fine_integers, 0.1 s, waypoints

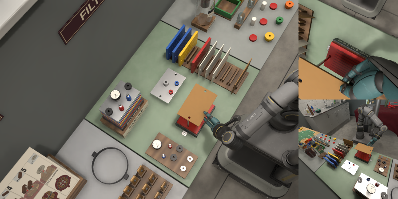R 360 227 949, 92 -39 -10, -11 0 -99, 0, tips 14 38 102, 17 49 105, 3 49 105. Base. Camera 220 682 2215, 28 -28 -92, -83 -56 -8
36005,22742,94934,-10934,15722,-14641,0,1360,3773,10216,1748,4930,10464,258,4902,10514,0,0,0

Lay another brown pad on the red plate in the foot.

36175,22793,94197,-11276,16372,-14381,40,1494,5024,9672,1752,4176,10208,299,4499,10344,-13,9,1
